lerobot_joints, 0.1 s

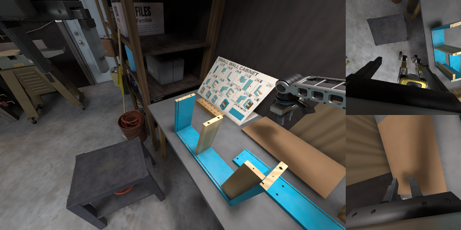R joints 90 55 -110 64 72 -82 -7, 499 -530 141, -7 -46 -89, -37 83 -40, 29. L joints 141 47 -106 104 -52 102 57, 359 201 451, 1 0 -100, 0 -100 0, 110. Torso joints 464. Base. Head 0 44. Camera 122 0 541, 72 0 -70, 0 -100 0
{"right_j1.pos": 90.1, "right_j2.pos": 54.6, "right_j3.pos": -110.0, "right_j4.pos": 64.2, "right_j5.pos": 72.2, "right_j6.pos": -81.6, "right_j7.pos": -6.6, "right_grip.pos": 27, "left_j1.pos": 140.9, "left_j2.pos": 46.9, "left_j3.pos": -106.3, "left_j4.pos": 104.3, "left_j5.pos": -52.1, "left_j6.pos": 102.4, "left_j7.pos": 56.9, "left_grip.pos": 100, "t1.pos": 464.0, "forward.pos": 0.0, "left.pos": 0.0, "turn_left.pos": 0.0, "pan.pos": 0.0, "tilt.pos": 44.1}

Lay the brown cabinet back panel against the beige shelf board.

{"right_j1.pos": 87.8, "right_j2.pos": 52.4, "right_j3.pos": -114.3, "right_j4.pos": 76.9, "right_j5.pos": 62.0, "right_j6.pos": -83.0, "right_j7.pos": 11.8, "right_grip.pos": 30, "left_j1.pos": 140.9, "left_j2.pos": 46.8, "left_j3.pos": -106.3, "left_j4.pos": 104.4, "left_j5.pos": -52.1, "left_j6.pos": 102.3, "left_j7.pos": 57.0, "left_grip.pos": 100, "t1.pos": 464.2, "forward.pos": 0.0, "left.pos": 0.0, "turn_left.pos": 0.0, "pan.pos": 0.0, "tilt.pos": 44.1}
